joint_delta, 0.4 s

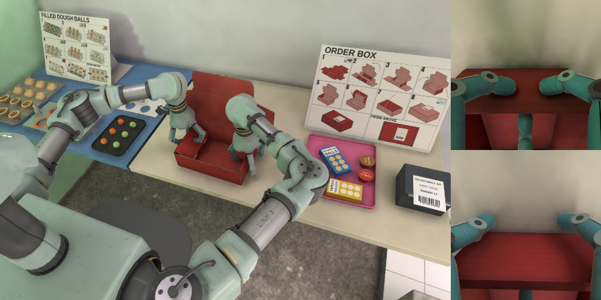R joints 83 28 -83 85 122 -121 -51, 554 -163 821, 1 -9 -100, -86 51 -5, 79, tips 0 -48 147, 41 24 146, -40 23 146. L joints 89 19 -87 80 125 -110 -56, 559 71 850, 1 -5 -100, 88 47 -2, 37, tips 0 26 133, 20 -10 133, -28 -17 133. Torso joints 250. Base. Camera -16 -370 1593, 58 30 -76, 37 -92 -8

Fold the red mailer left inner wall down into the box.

R490485481487485495511517t500500500i500499500m473506501 L495485485484493492503492t500498499i494502497m504503498 B500500500
